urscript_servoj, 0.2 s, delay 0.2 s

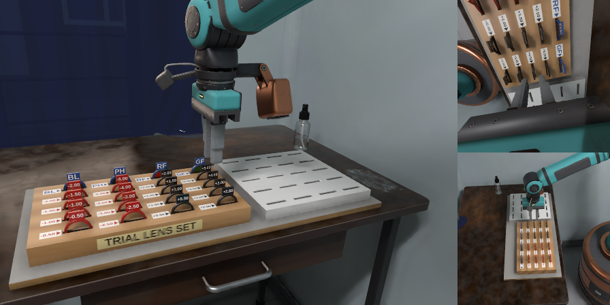R joints -9 0 111 0 69 99, 629 93 108, 0 0 -100, 100 1 0, 22. Camera 68 317 338, 85 -39 -35, -40 -92 4
servoj([-0.1624, -0.0013, 1.9324, -0.0001, 1.2098, 1.7214])
rq_move(204)

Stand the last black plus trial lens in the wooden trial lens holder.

servoj([-0.1635, -0.0260, 1.8296, 0.0003, 1.3373, 1.7221])
